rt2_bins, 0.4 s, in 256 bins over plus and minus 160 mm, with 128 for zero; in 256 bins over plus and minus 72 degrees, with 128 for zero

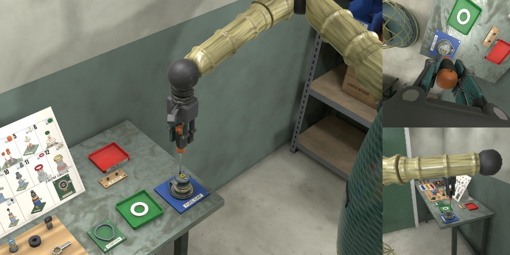R 637 -292 240, 0 -3 -100, 88 -48 1, 30. Camera 410 780 1201, 14 -75 -64, -98 -22 4

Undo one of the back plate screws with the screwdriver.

0 129 128 128 129 129 206 206
